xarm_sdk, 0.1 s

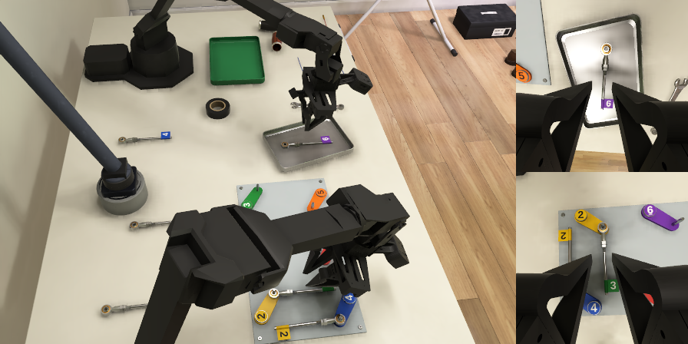R 355 -272 69, -49 -1 -87, 0 100 -1, 24. L 421 107 80, -12 -2 -99, -1 100 -2, 24. Camera 204 -652 801, 9 65 -75, 99 -12 1
right.set_servo_cartesian([355.0, -272.2, 68.9, -179.6, -29.3, 179.9])
right.set_gripper_position(303)
left.set_servo_cartesian([420.5, 106.7, 79.6, -178.8, -6.8, -179.5])
left.set_gripper_position(305)

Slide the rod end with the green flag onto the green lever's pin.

right.set_servo_cartesian([354.1, -270.8, 55.5, -179.5, -29.6, 179.9])
left.set_servo_cartesian([420.6, 106.7, 79.7, -178.8, -6.7, -179.5])
left.set_gripper_position(304)
